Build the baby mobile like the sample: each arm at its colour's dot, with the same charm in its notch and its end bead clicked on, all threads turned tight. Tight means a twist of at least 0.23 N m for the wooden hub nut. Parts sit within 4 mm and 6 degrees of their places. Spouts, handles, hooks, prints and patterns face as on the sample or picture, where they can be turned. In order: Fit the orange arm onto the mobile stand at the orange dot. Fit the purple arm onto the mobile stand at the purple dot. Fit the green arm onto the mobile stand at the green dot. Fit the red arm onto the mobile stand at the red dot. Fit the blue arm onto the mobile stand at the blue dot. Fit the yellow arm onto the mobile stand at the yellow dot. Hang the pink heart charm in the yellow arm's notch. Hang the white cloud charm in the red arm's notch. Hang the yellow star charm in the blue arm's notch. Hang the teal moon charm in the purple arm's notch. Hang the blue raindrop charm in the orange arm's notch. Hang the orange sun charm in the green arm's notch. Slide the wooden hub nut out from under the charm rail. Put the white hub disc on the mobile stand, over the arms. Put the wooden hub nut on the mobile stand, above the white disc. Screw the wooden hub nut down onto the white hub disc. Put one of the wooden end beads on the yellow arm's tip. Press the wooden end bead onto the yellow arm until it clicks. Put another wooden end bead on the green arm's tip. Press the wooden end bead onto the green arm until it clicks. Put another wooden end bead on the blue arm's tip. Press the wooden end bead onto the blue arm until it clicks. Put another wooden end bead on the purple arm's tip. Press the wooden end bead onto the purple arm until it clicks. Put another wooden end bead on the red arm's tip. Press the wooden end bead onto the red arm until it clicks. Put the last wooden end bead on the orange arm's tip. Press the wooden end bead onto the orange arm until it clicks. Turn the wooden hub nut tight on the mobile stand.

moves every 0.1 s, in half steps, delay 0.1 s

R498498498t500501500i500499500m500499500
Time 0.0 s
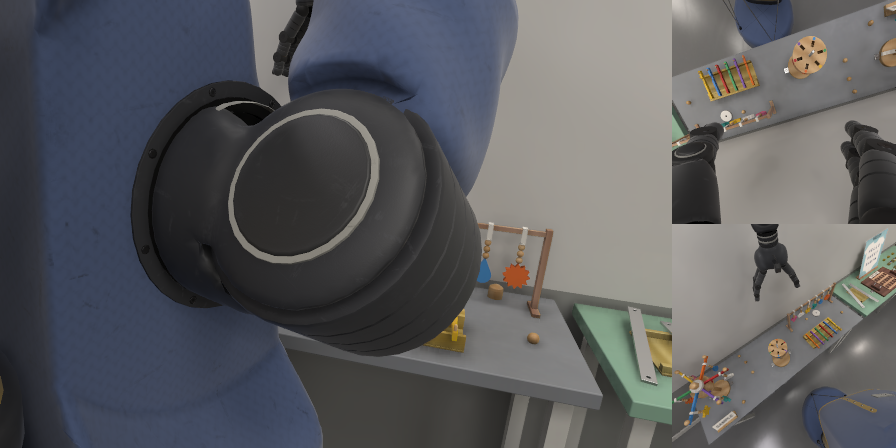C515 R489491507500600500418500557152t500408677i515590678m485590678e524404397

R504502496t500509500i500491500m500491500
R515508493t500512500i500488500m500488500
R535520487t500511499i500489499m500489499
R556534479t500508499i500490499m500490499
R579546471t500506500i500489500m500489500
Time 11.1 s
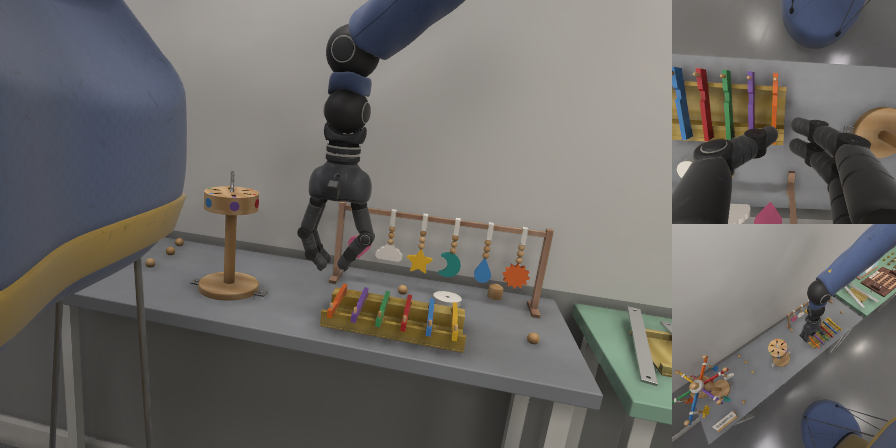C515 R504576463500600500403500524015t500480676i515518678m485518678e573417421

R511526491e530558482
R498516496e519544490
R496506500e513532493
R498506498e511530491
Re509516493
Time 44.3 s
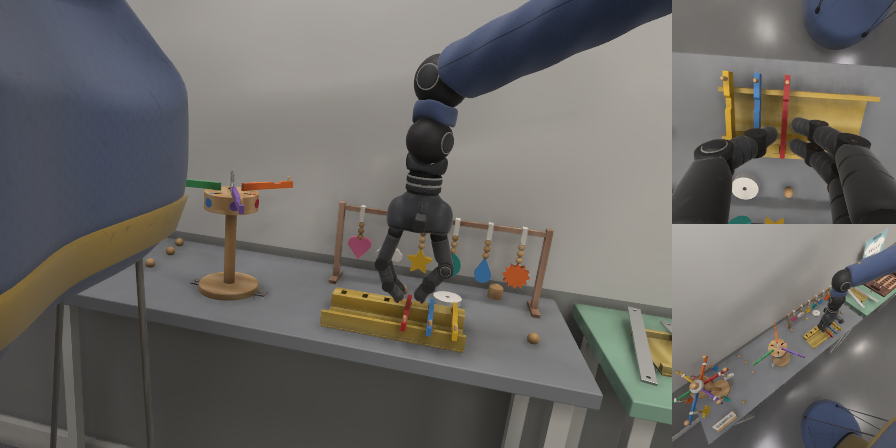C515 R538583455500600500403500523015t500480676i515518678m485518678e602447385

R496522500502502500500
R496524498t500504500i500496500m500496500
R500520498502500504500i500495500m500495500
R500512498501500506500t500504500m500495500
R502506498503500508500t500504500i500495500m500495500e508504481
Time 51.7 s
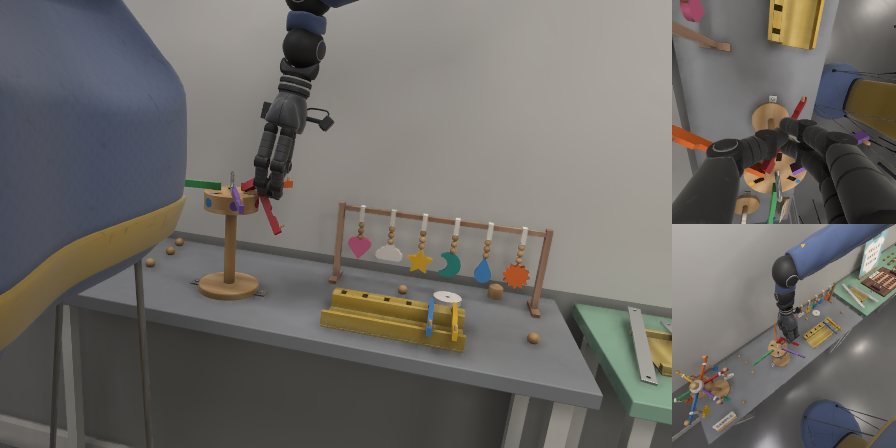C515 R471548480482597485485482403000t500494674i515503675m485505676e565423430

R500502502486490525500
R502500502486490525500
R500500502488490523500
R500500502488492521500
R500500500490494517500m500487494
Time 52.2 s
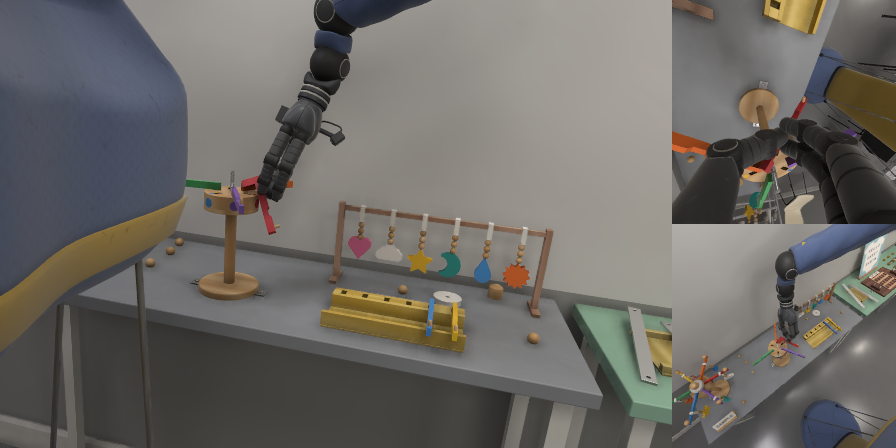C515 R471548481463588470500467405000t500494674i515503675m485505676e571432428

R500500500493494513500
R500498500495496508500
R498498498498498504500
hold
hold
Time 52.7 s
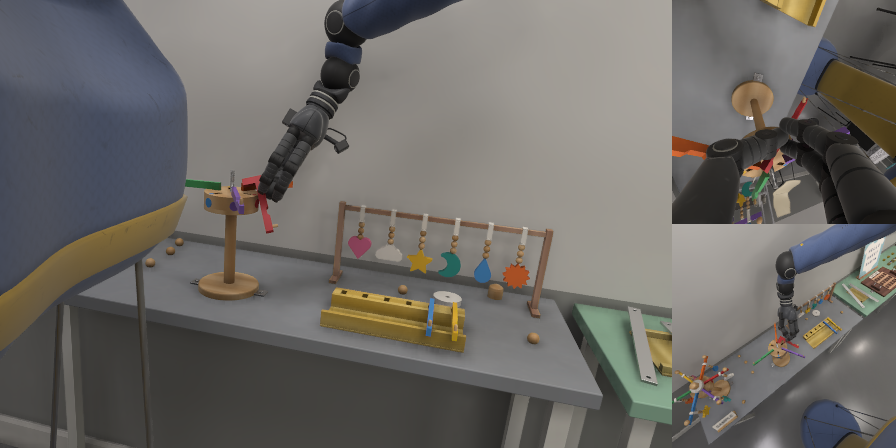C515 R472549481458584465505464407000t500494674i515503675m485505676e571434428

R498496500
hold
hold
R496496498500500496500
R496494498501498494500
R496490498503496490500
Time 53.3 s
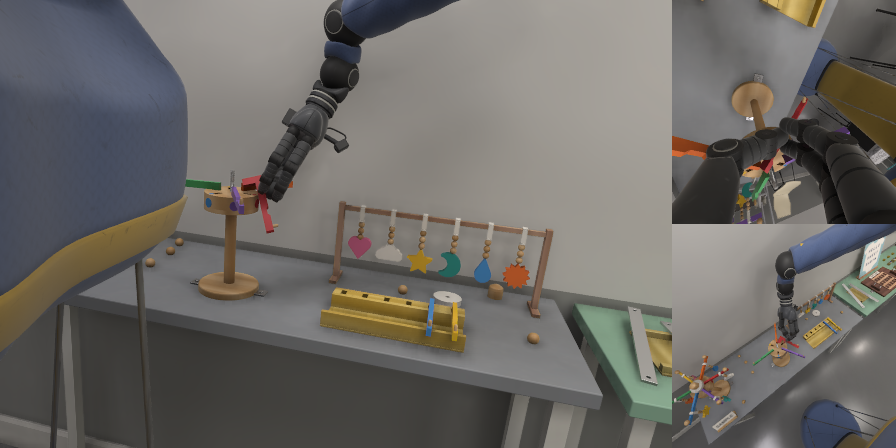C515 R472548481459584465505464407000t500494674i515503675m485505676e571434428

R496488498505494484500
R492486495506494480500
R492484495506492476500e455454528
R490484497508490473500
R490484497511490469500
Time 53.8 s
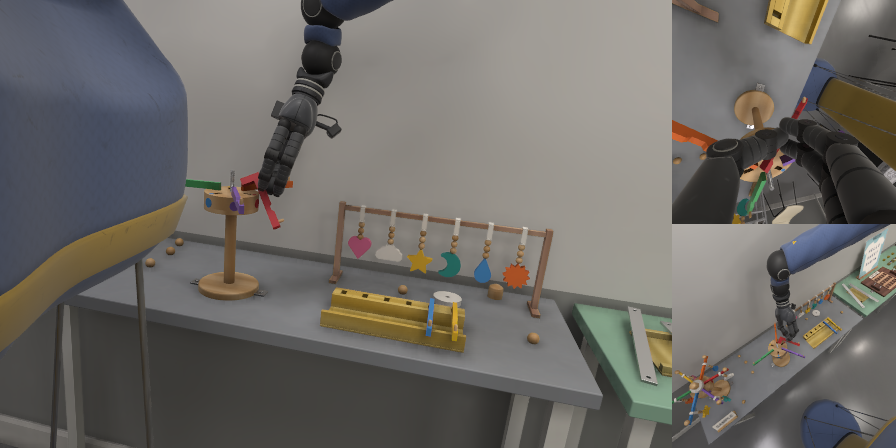C515 R471545481478592468505468405000t500494674i515503675m485505676e561423434

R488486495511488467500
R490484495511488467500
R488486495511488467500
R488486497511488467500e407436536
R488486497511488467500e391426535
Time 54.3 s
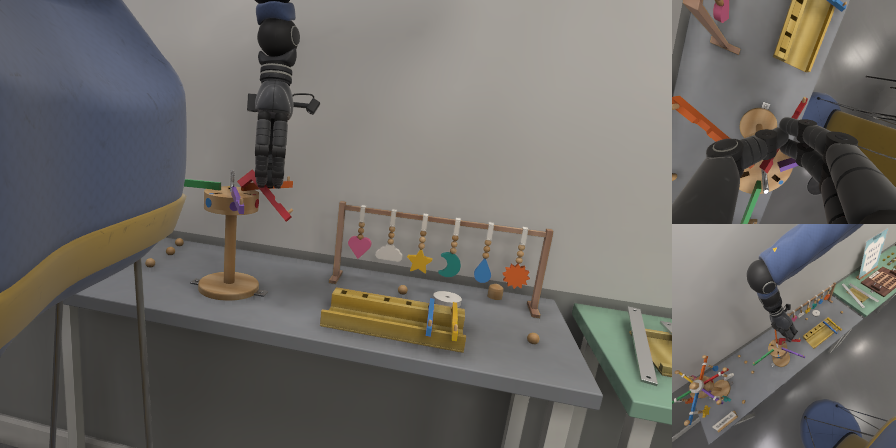C515 R470543480505597476506476403000t500494674i515503675m485505676e547413441

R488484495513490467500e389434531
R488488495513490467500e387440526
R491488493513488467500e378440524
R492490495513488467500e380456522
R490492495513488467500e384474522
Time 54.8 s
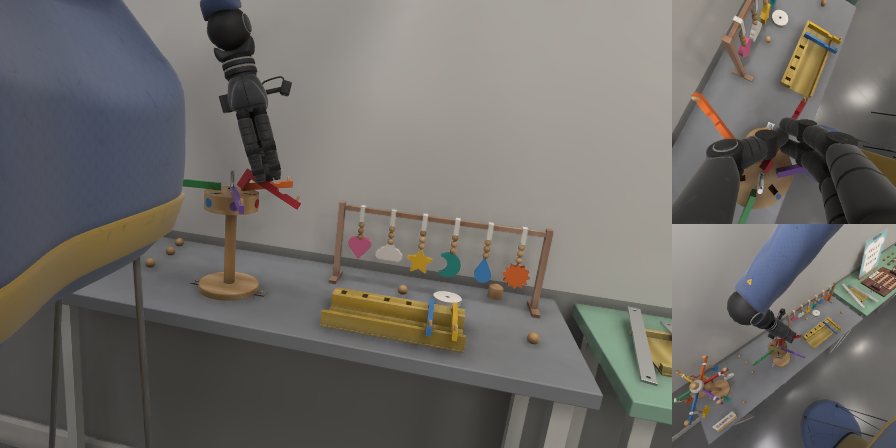C515 R469540480538592491511485402000t500494674i515503675m485505676e512392449

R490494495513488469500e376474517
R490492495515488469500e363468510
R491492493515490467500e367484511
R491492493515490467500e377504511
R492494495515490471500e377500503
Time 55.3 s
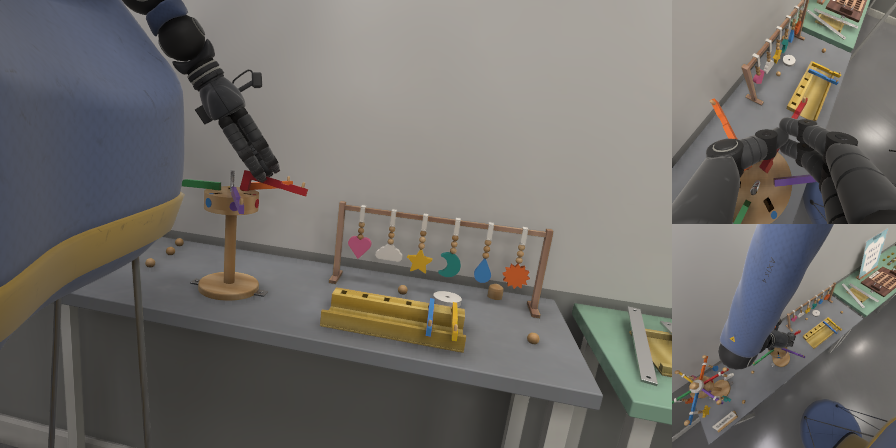C515 R468538479563578507518494402000t500494674i515503675m485505676e479386452

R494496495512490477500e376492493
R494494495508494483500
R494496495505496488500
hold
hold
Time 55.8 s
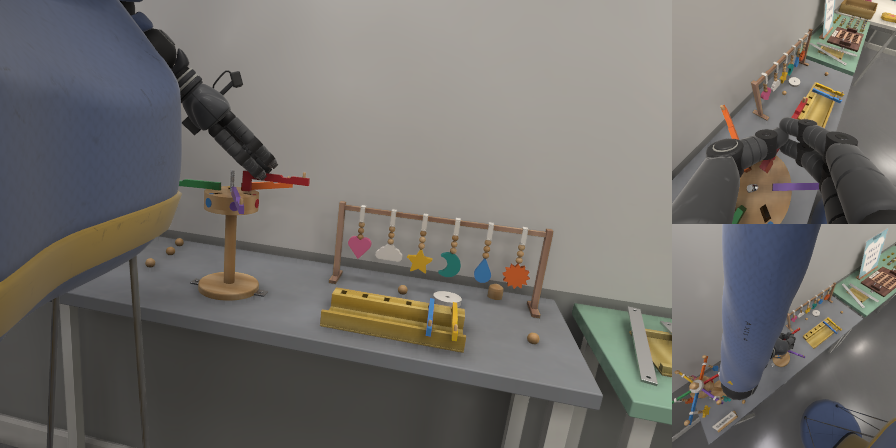C515 R467537479572568515523498403000t500494674i515503675m485505676e460386451

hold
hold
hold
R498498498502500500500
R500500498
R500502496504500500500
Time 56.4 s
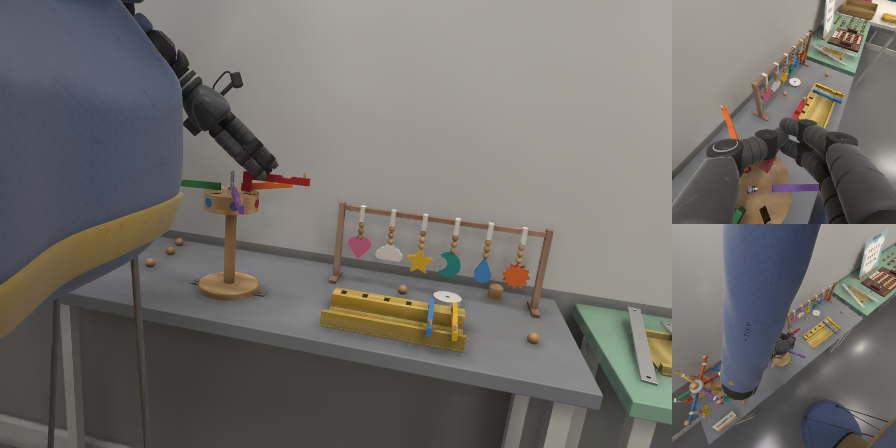C515 R467537479572568516523498403000t500494674i515503675m485505676e459386451

R500504496504498500500
R498506498504498500500
R498508498
R498512498
R498516498e493518507
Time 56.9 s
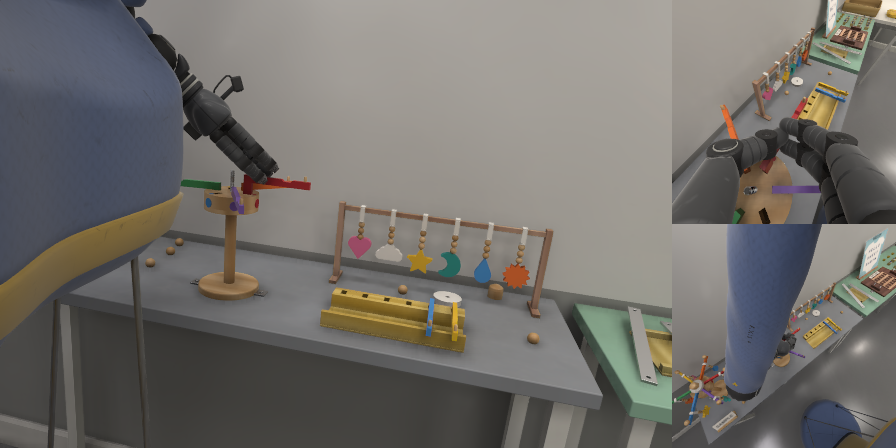C515 R468539479571568518524501403000t500494674i515503675m485505676e459387452

R498518498e491518507
R498518498
R498512498
R498508498
hold
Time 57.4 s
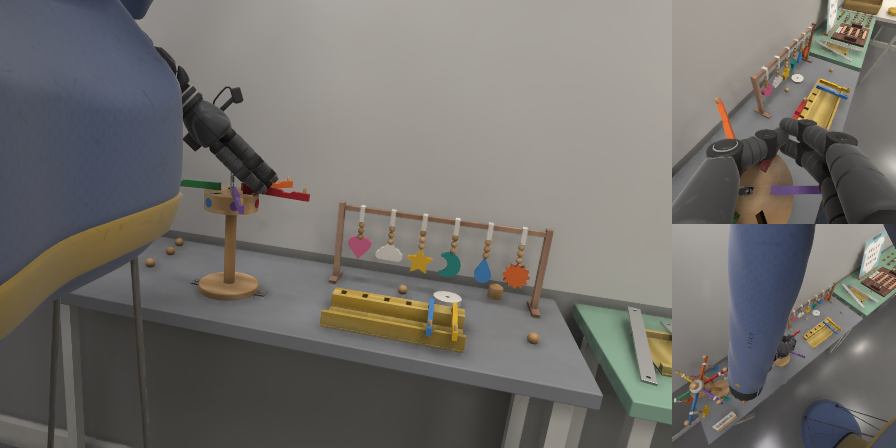C515 R468544479571568518524501403000t500494674i515503675m485505676e457391453

hold
hold
Rt500514492i500491495m500489494
Rt500503497i500501499m500499498
Rt500490502i500511502m500510502
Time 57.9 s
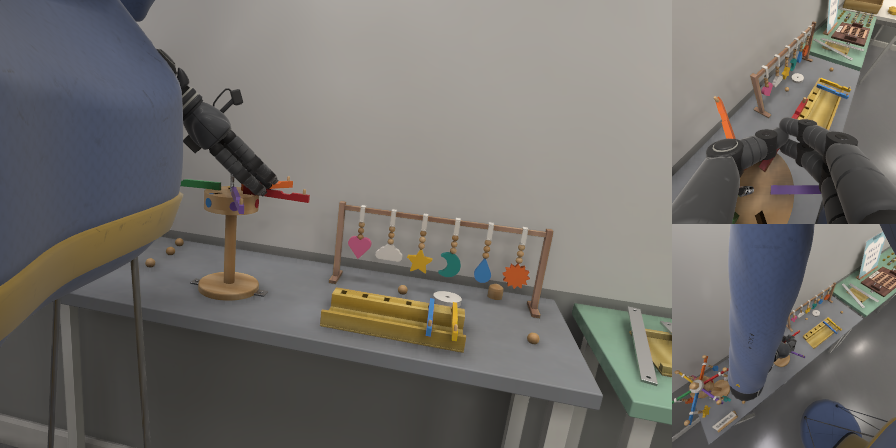C515 R468545479571568518524501403000t500494674i515503675m485505676e457391453

Rt500486503i500514503m500514503
Ri500512503m500513503
hold
Rm500502501
hold
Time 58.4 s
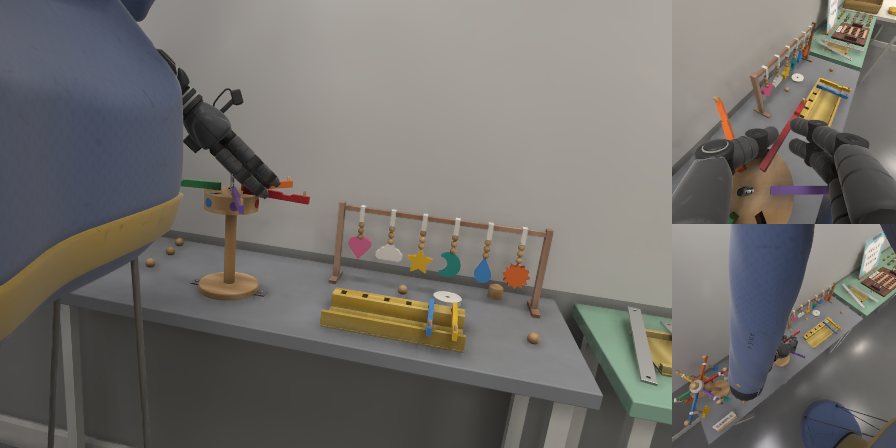C515 R468545479571568518524501403014t500481676i515517678m485518678e457391453

Ri500501500
hold
R498496498m500500499
R498494498
R498488498
R500480498500502500500
R510470495500508504500
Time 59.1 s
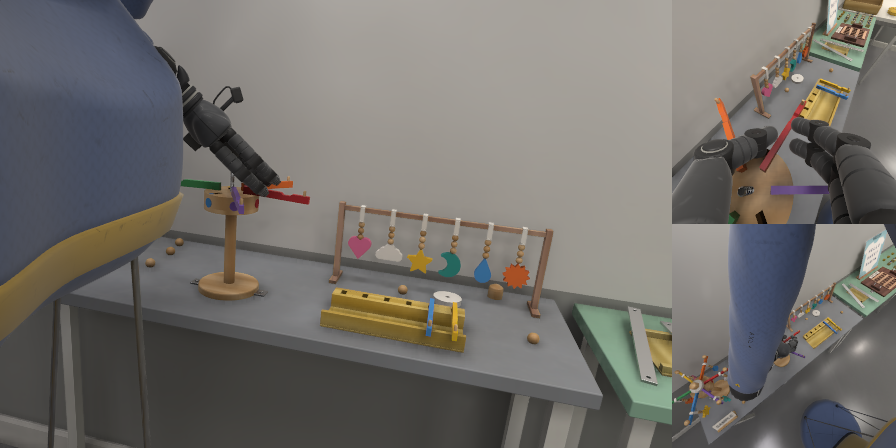C515 R468543479571568518524501403016t500480676i515519678m485519678e458390453

R529464490499520508500
R554468483499534514500e582460483
R574476476498546518500e612462482
R585486471500554522500e644478482
R585502471502556524500e662498484
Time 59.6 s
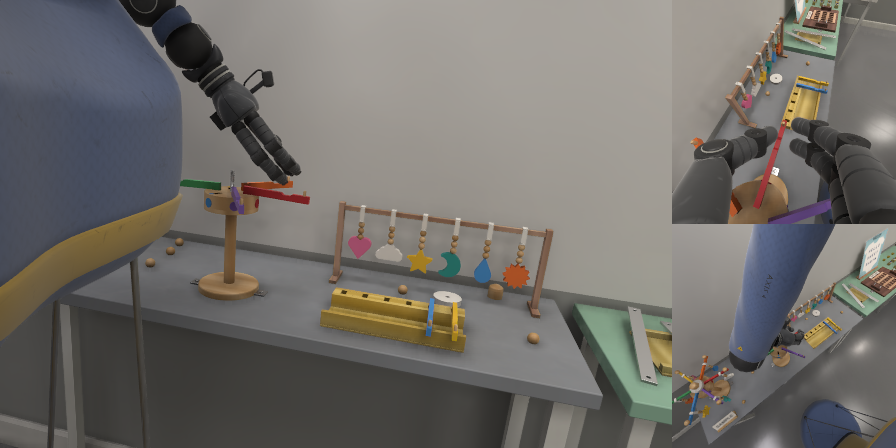C515 R480536475566575499496502400016t500480676i515519678m485519678e475382449

R583514473504556522500
R579524473506556521500
R575536472508556521500
R573544472510556521500e662544462
R572546474514556519500e655546451
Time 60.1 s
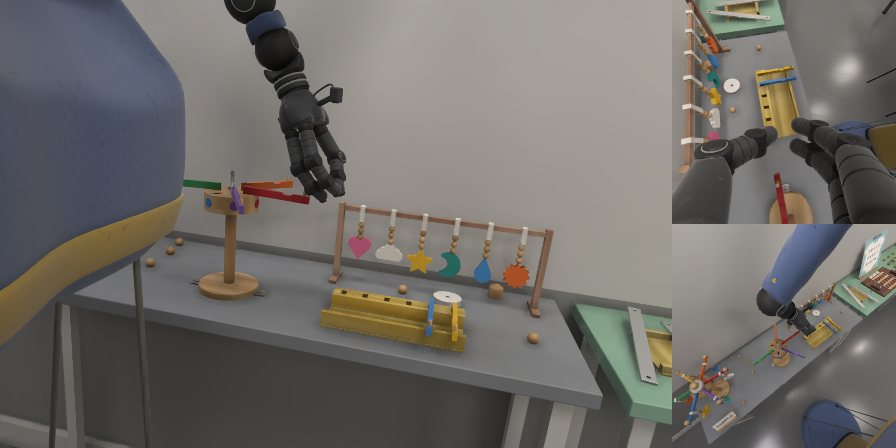C515 R503545466539588474443501418016t500480676i515519678m485519678e526387441

R570546476517554515500e647548444
R570548476517554515500e646554434
R570550476519554514500e643556424
R573552472519554512500e636558415
R573552472521556510500e628560407
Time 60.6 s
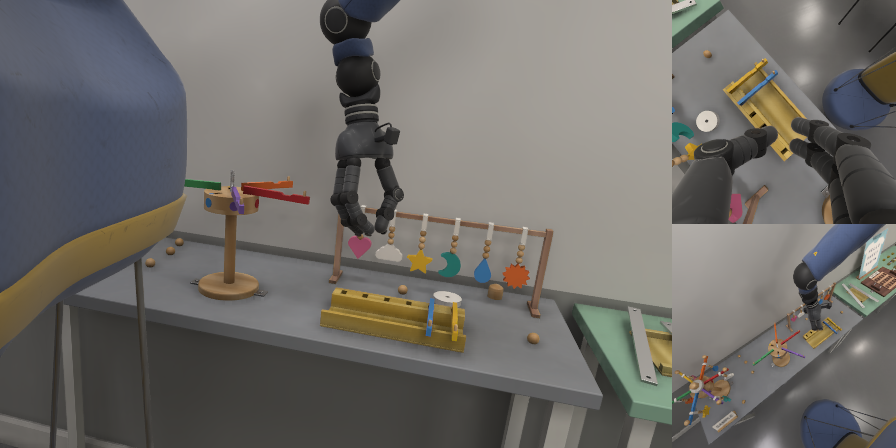C515 R520558461515595474412501452016t500480676i515519678m485519678e557397427

R574552474523558508500e623562398
R575554472526560506500e616562390
R575556470526558502500
R571556470524556500500
R556548477520546498500e572570412
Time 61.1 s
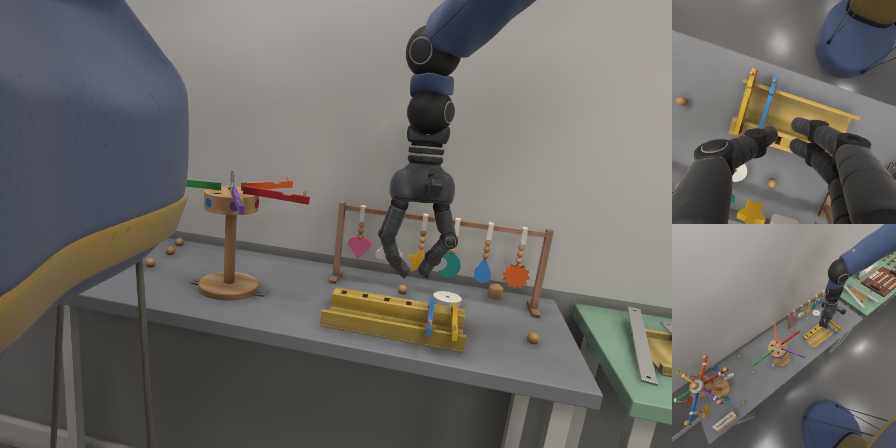C515 R540573454500600491400501504016t500480676i515519678m485519678e587412400

R537540485514532497500e554572432
R519528494508516499500e534560459
R506518497e518542479
R498508500e511530489
R496504498500500498500e511528489
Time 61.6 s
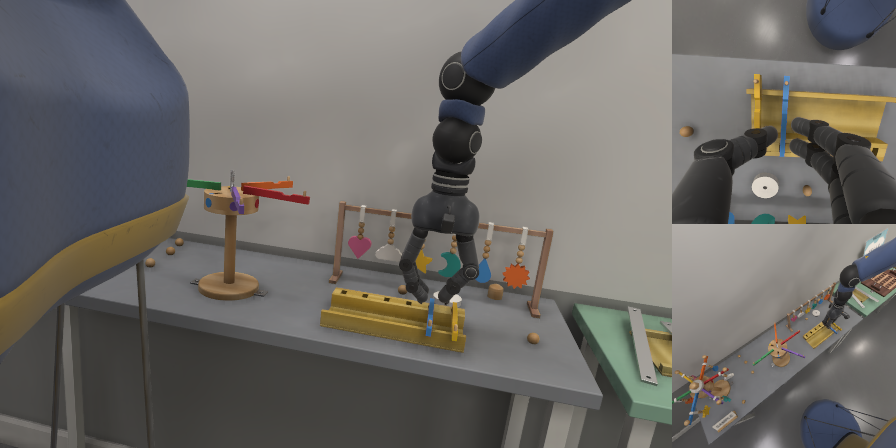C515 R548582452500600500403500524016t500480676i515519678m485519678e600428385

hold
R498498498
hold
hold
hold
R496500500e504516496
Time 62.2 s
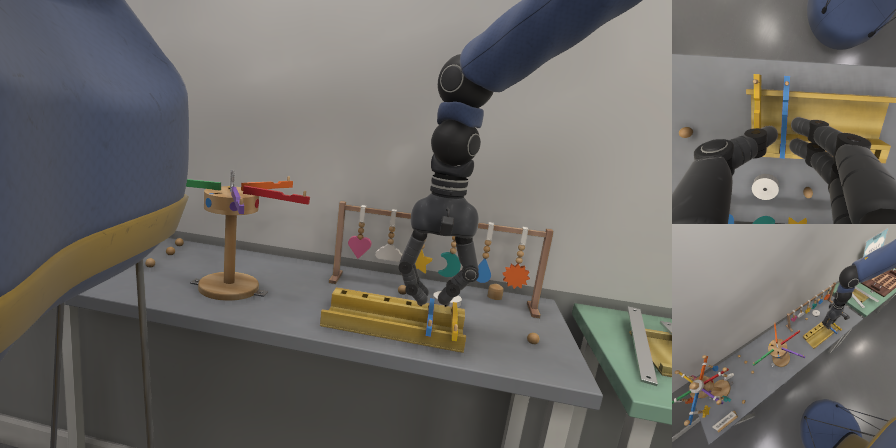C515 R548583452501600500403501524016t500480676i515519678m485519678e601430384

R496504500e509524491
R498512498e506530495
R498516500e509532493
R496520502e506536497
R498524500502500502500t500504500i500496500m500497500e507536493
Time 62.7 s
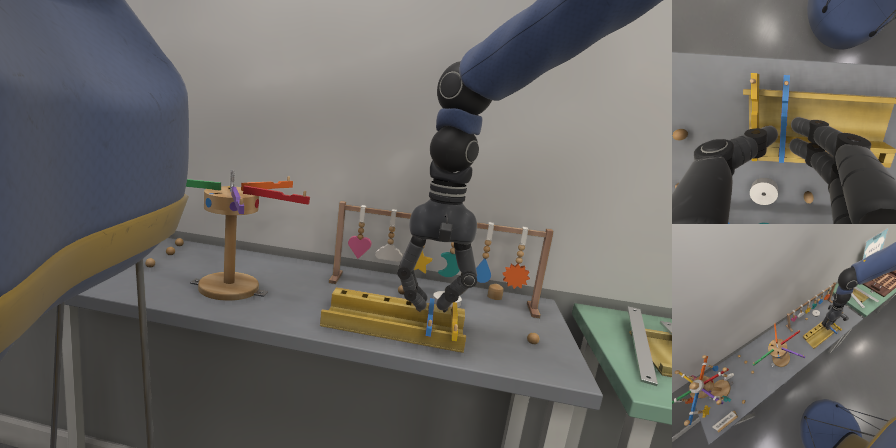C515 R548586452500600500403501524016t500480676i515519678m485519678e602437384

R498522498502498504500t500505500i500495500m500496500e512538481
R500514498503498506500i500495500e514532473
R500508496503500508500t500505500i500495500m500496500e515528469
R502500498503500508500t500505500i500495500m500496500e515528465
R502498498501500506500t500499500i500499500m500496500e513526471
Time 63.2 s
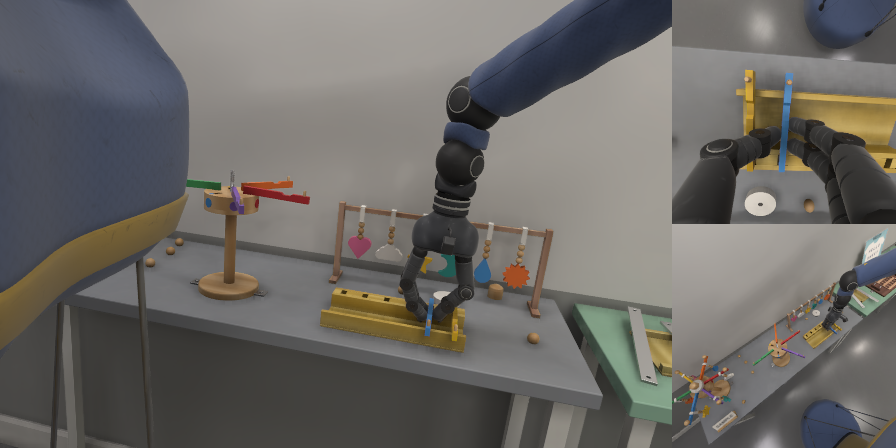C515 R548591452495600501403495523006t500486677i515514679m485514678e605443379

Rt500505498i500495498m500497499e508526481
Rt500517492i500486494m500488495
Rt500528485i500478490m500481491
Rt500530483i500476488m500478489
Ri500475488m500477489
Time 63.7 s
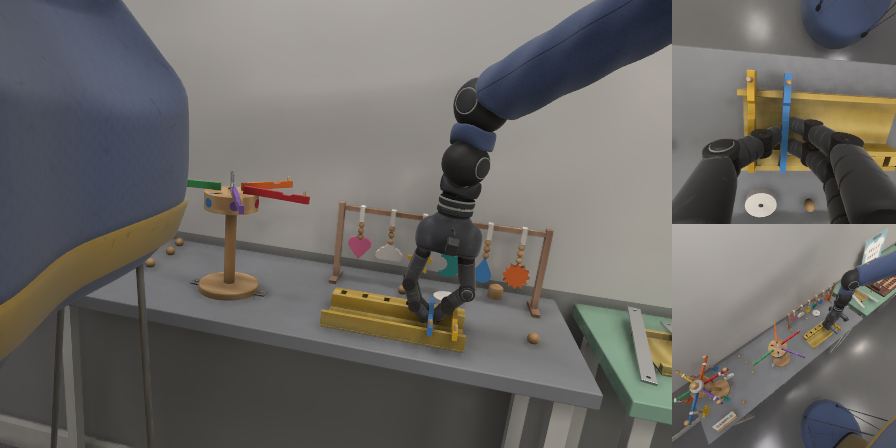C515 R548591452493600502403493523002t500488676i515512678m485513678e606447375

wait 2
R498492500
R496482500e507510485
R490468497500502502500e508514479
R482458494e505502484
R460446497500506500500e500494498
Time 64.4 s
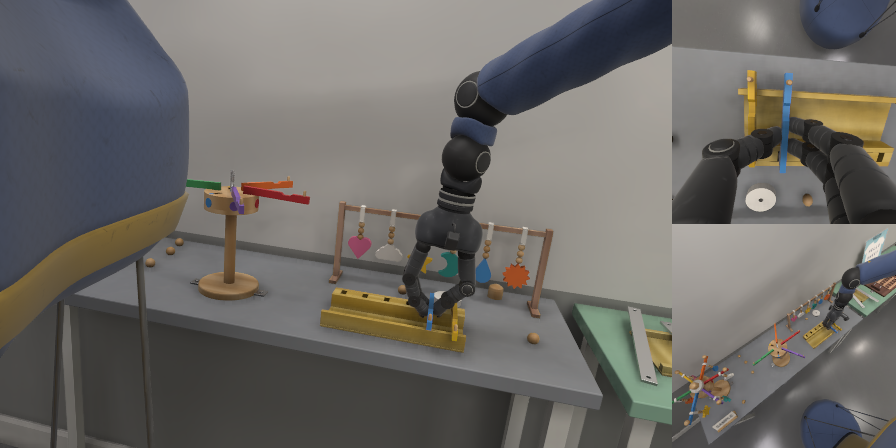C515 R547587452493600502403492524001t500488676i515512678m485512677e607448372

R436434496500508500500e495482512
R414430495500512500500e487478529
R398430493500514500500e482474543
R390430493500514500500e477474552
R390434493498514500500e475472558
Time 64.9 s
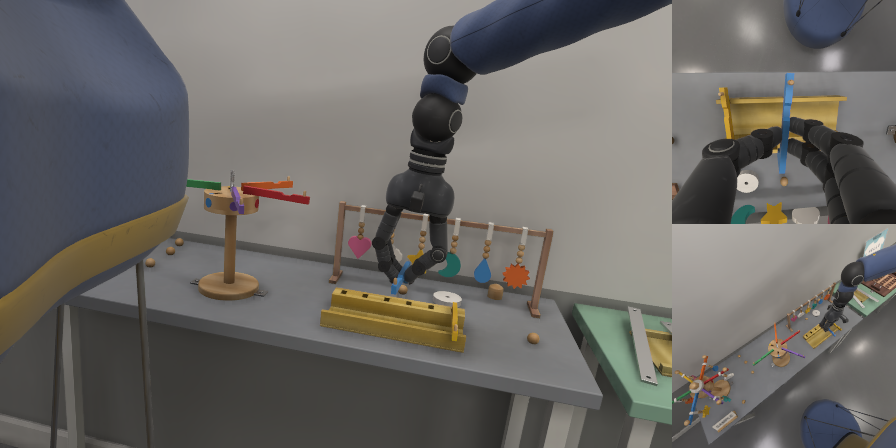C515 R527570451493600503406492533001t500488676i515512678m485512677e604441381

R398436493498514500500e473470558
R404440494498512502500e467458559
R404442494498512502500e463452561
R396436493500514500500e456454568
R390432493500516500500e450458572
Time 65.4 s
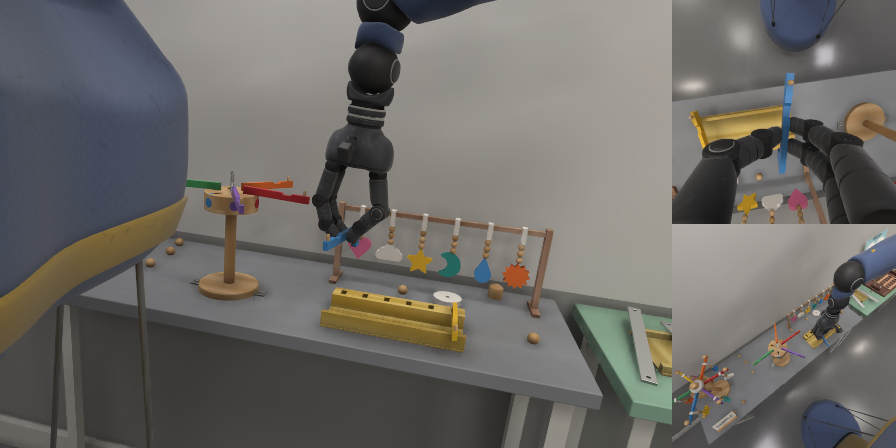C515 R504556450493600504410493544001t500488676i515512678m485512677e596432395

R388430492500516502500e442454571
R388432494498514502500e436452573
R388434496498514502500e430454572
R389442506500516502500e424460572
R390456521500516500500e415468577
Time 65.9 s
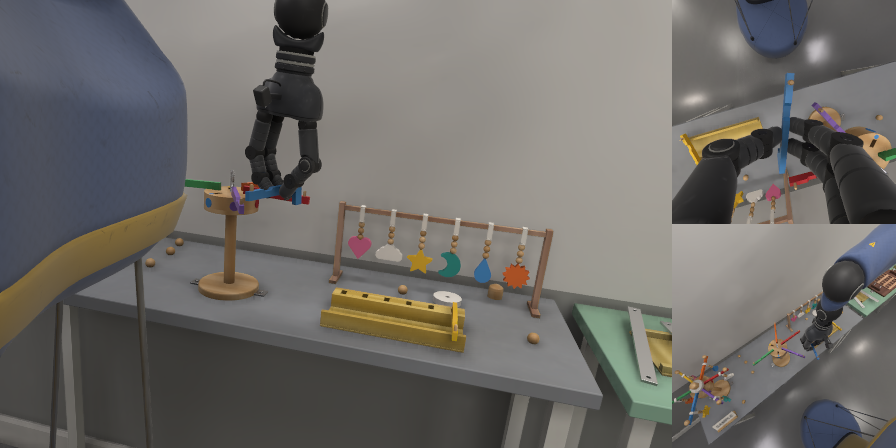C515 R476538448494600504417493556001t500488676i515512678m485512677e578418416

R394476541500514500500e415482577
R398496561500512502500e411498575
R410510570500512502500e424512566
R422518570500510502500e429524558
R439522557502508502500e446526544
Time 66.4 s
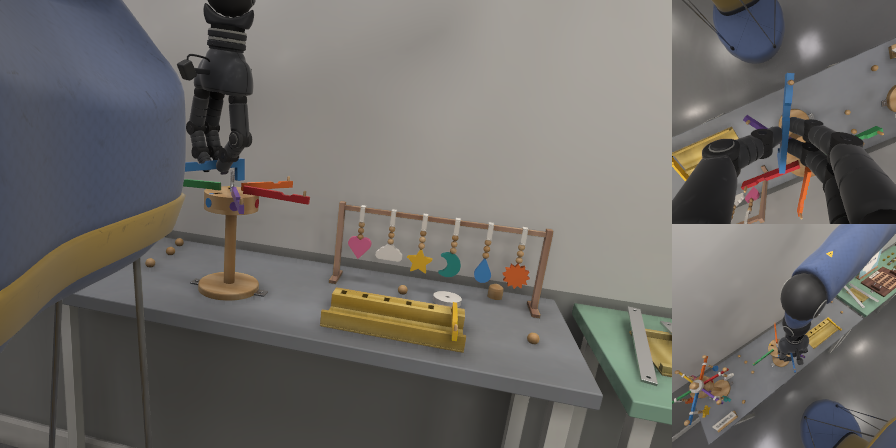C515 R449534460495600505425493566001t500488676i515512678m485512677e553413437

R459520539
R478516522502502500500t500528485i500474487
R491514507
R496510500
R498506498
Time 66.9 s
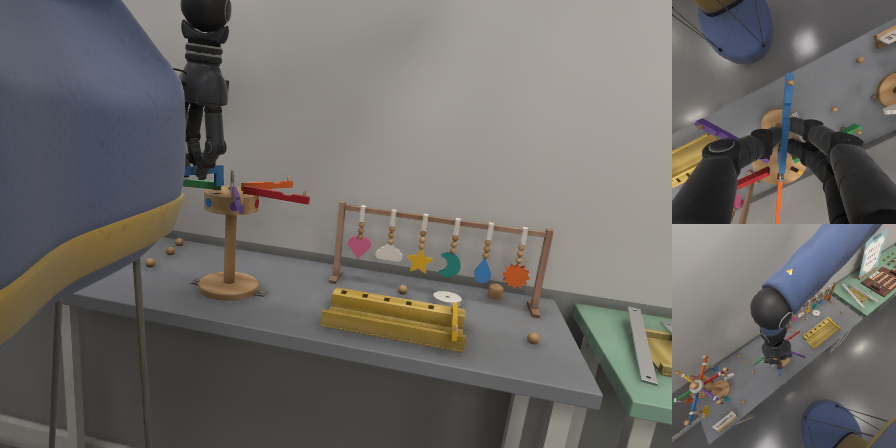C515 R439539470495600505428493569001t500488676i515512678m485512677e543418445

hold
R498500500
R498498500
hold
hold
hold
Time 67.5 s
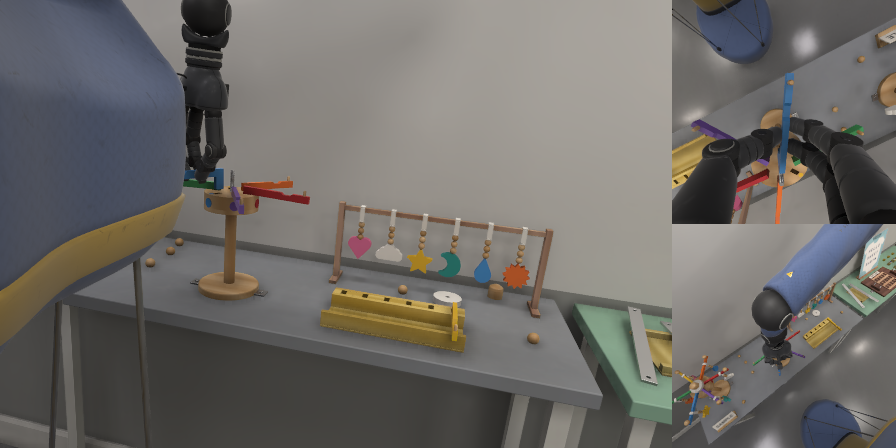C515 R439540470495600505428493569001t500488676i515512678m485512677e543419445

R498500498502500502500
R498502498
R498506498504498504500
R496510498504498504500
R496516496
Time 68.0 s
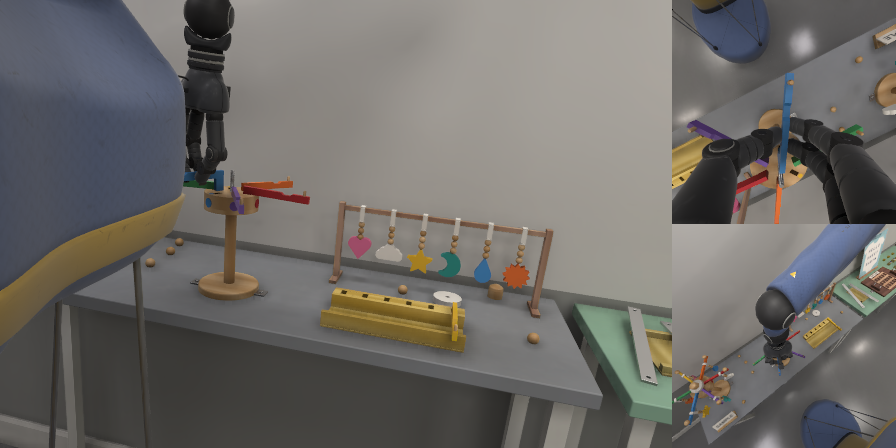C515 R439541470492599507428490568001t500488676i515512678m485512677e545420445

R496520498502498502500
R498522498
R498520498
R498516498
R496510498
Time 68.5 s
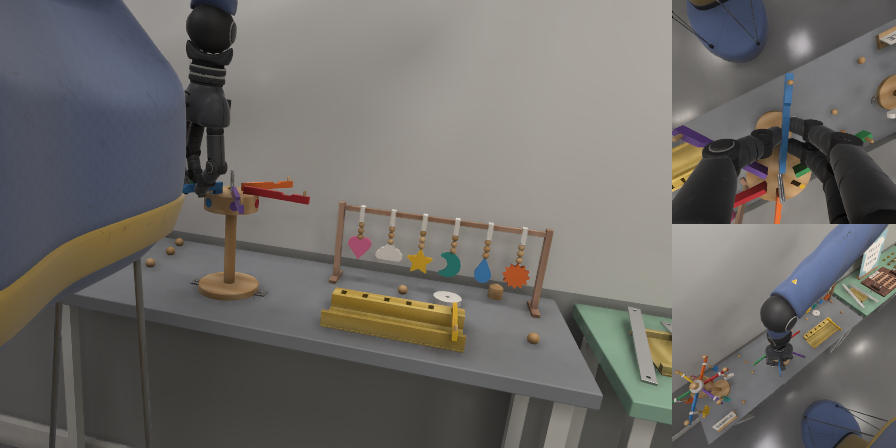C515 R439547470491599508427488567001t500488676i515512678m485512677e546425445

R498504498
hold
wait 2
Rt500514493i500487494m500488495
Rt500500499i500499500m500499500
Rt500499500i500501500m500501500
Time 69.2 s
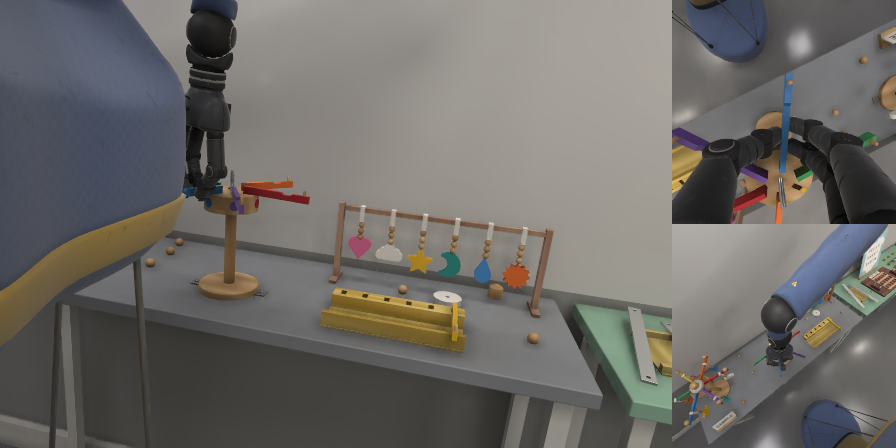C515 R439548470491599508427488567002t500488676i515512678m485512678e547426445

Rt500498500i500503500m500503500
Rt500498500i500504500m500504500
Rt500495500i500506500m500505500
Ri500504500m500503500
hold
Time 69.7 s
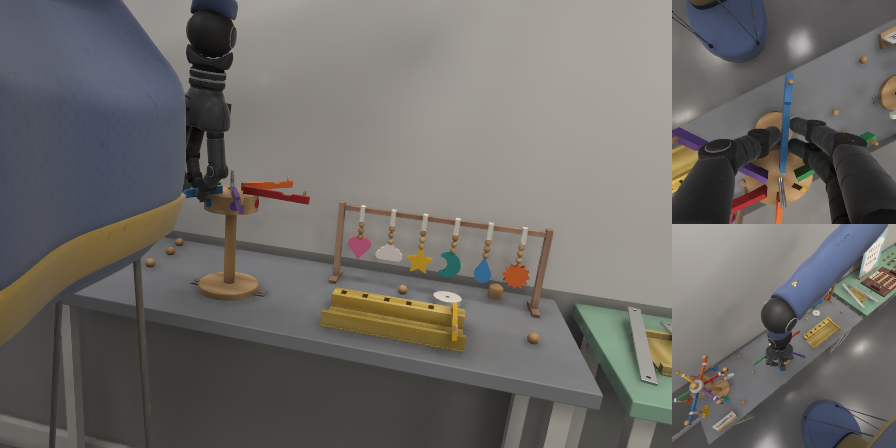C515 R439548470491599508427488567013t500482676i515518679m485517678e547426445

hold
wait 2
Rt500499500
R498492498e498494498
R498486498e500488496
R508474495
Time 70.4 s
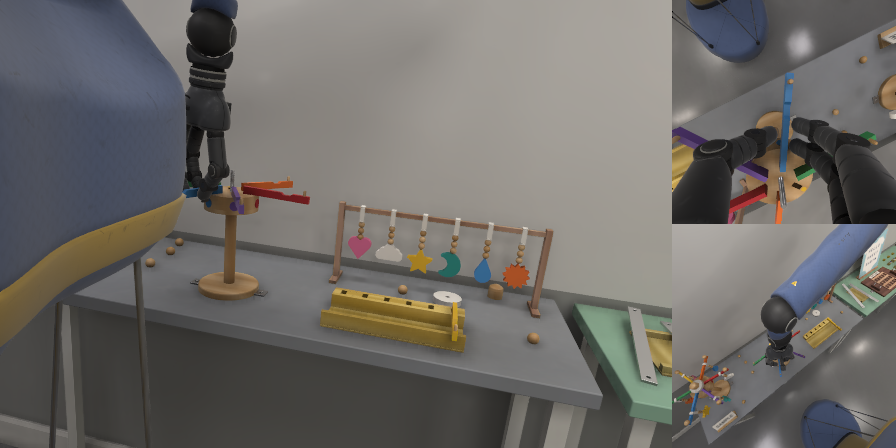C515 R439547470491599508427488567016t500480676i515519679m485518678e546424445

R527464490500496500500
R556458485500492500500
R582458477500490498500e578476436
R605468473498488498500e593480420
R616480476498484498500e598488410
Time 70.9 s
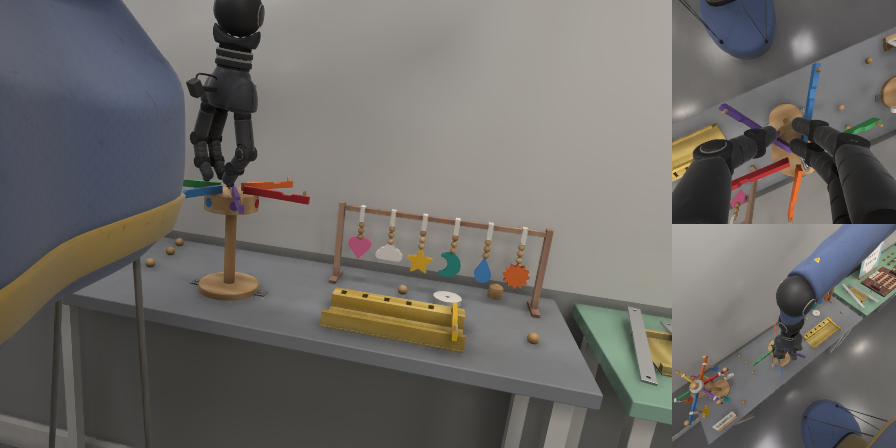C515 R454538466491599508423488563016t500480676i515519679m485518678e558419436

R620498476498484498500e600510406
R620516480498484498500e594524408
R618536480498484498500e584532411
R616546480498486496500e578538414
R614552480500486496500e572542414
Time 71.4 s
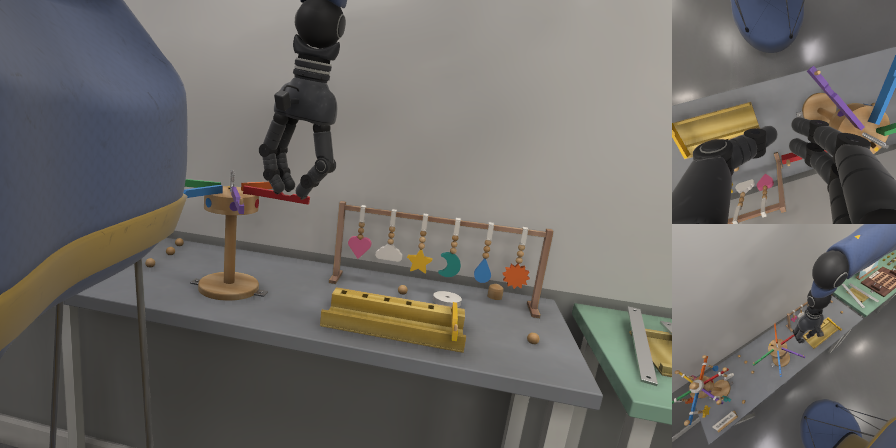C515 R489544460491599505414489550016t500480676i515519679m485518678e586424408

R614556480500486498500e564542413
R614556480500486498500e558540413
R614556480500486496500e551540416
R614556478500486496500e545538418
R616554480500488498500e541536415
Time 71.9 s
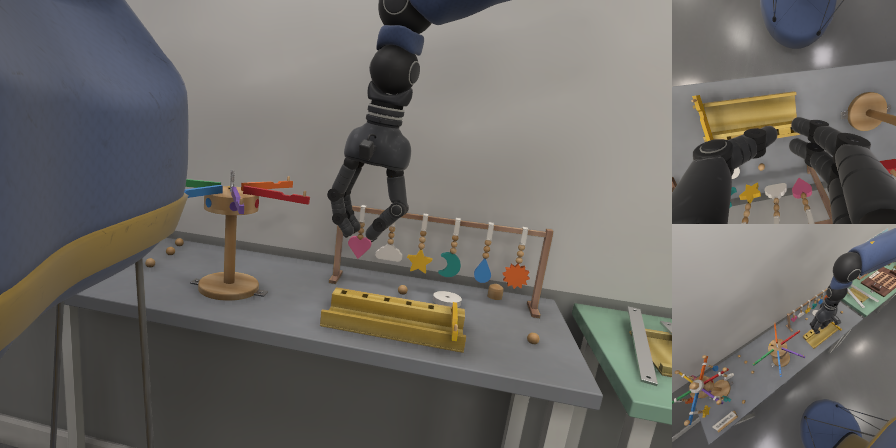C515 R520559455491600503408491538016t500480676i515519679m485518678e601434385

R616556480500488498500e535534421
R614556480500486496500e530534428
R608552481500486496500e526532434
R598550480500488498500e521540440
R580544485500492498500e519546447
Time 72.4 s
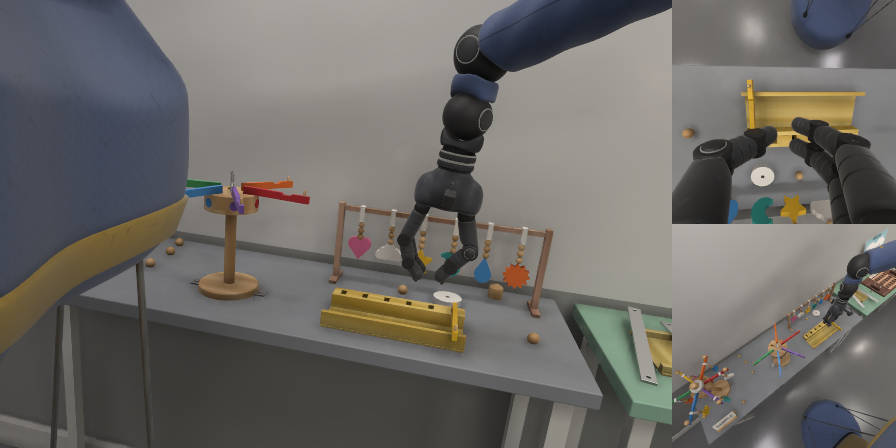C515 R548573451492600502404492528016t500480676i515519679m485518678e608440369

R557536489502494496500
R531528493
R510518497500498498500
R500510500
R496504502
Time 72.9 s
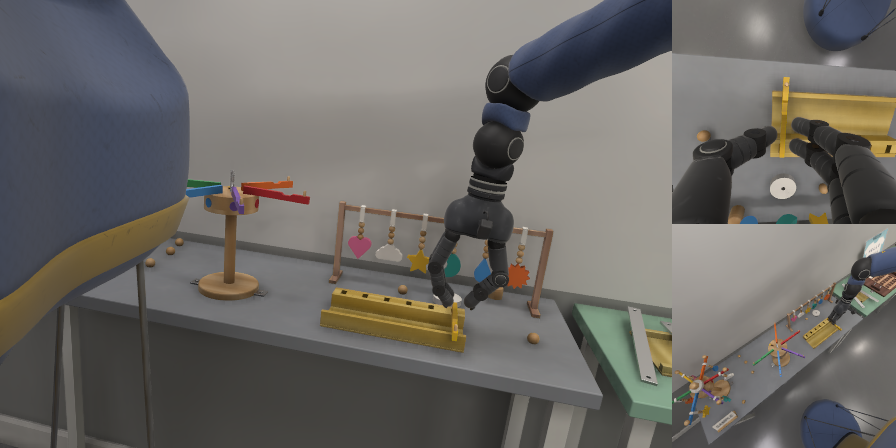C515 R559582449492600502403492524016t500480676i515519679m485518678e610447362

R496502500
hold
hold
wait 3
R498498500
R498502500
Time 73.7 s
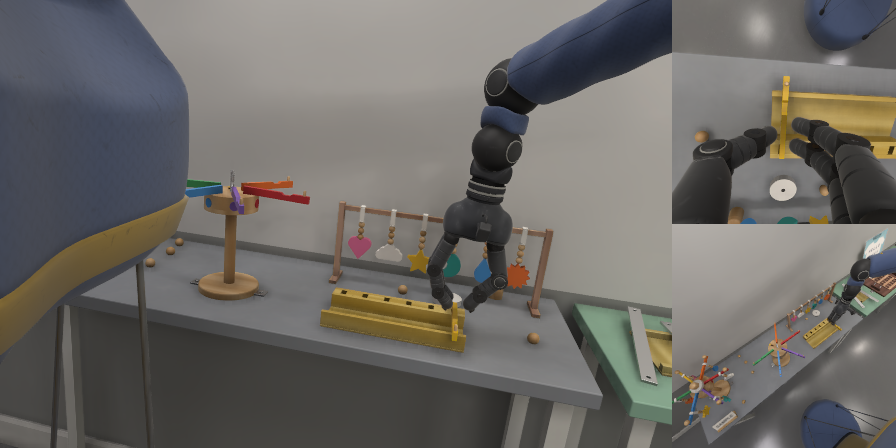C515 R558583449493600502403493524016t500480676i515519679m485518678e610448362

R496510500
R496516500
R498522500
R498522500t500503500i500494499m500496500
R498520500t500504500m500495500
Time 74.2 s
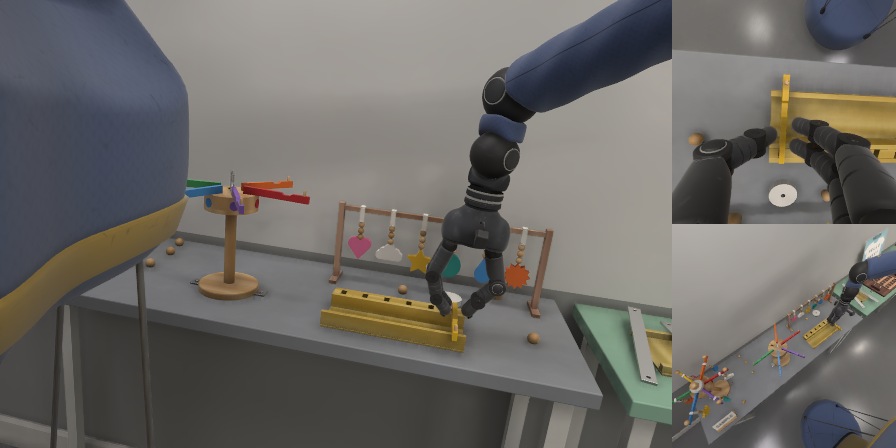C515 R558587449493600502403493524016t500480676i515519679m485518678e610449364

R498514498t500504500i500494499m500495500
R498506498t500504500i500495500m500495500
Rt500504500i500496500m500495500
Rt500499500i500499500m500498500
Rt500510496i500493497m500492497
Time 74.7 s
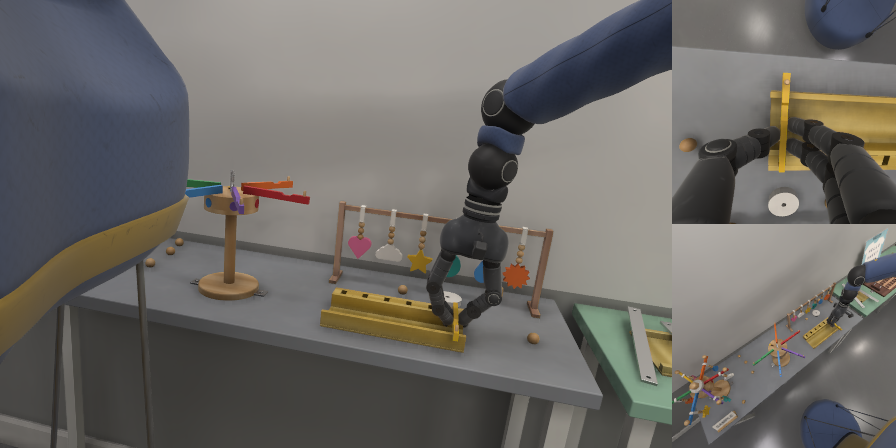C515 R558590449493600502403493524005t500484677i515512678m485512679e610451365

Rt500521489i500484492m500484492
Rt500530484i500478489m500477488
Rt500528484
Rm500477489
Rt500527485i500478489
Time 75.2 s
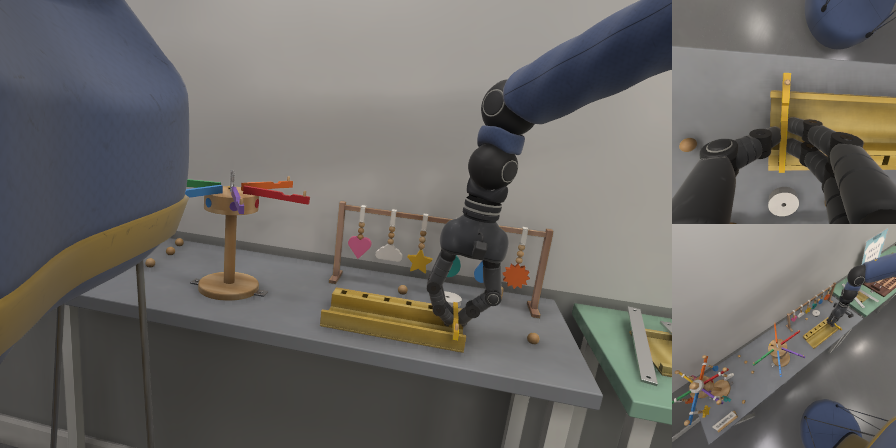C515 R558590449493600502403493524001t500487675i515511677m485511678e610451365

hold
hold
R498492498
R496482500
R492468503500494500500e500486500
R485456509500486500500e497476510
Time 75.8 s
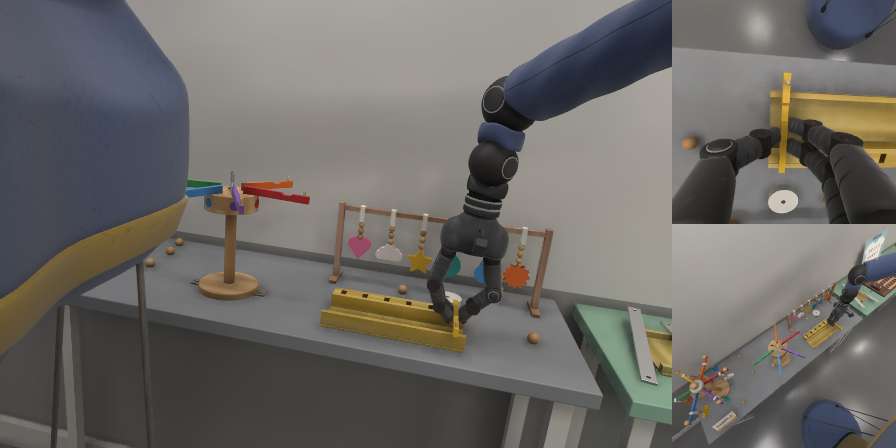C515 R558587450493600502403492522001t500487675i515511677m485511678e610450365

R468446521500470500500
R447438536500450500500
R428436548500430498500
R416432561500416498500e464456593
R410432565498410500500e453450606
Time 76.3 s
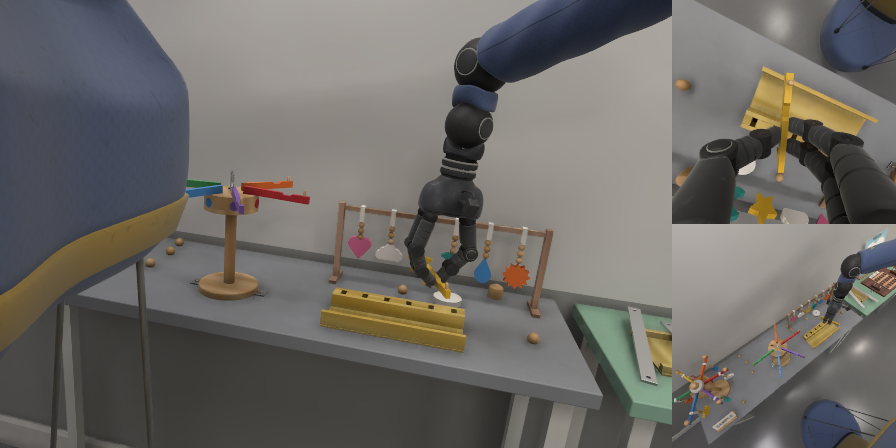C515 R544572460493600499404493473001t500487675i515511677m485510678e604440380

R410432565498408500500e442448609
R408432564500408500500e439448603
R408432562500408500500e433444599
R408430562500408500500
R408432564500408500500
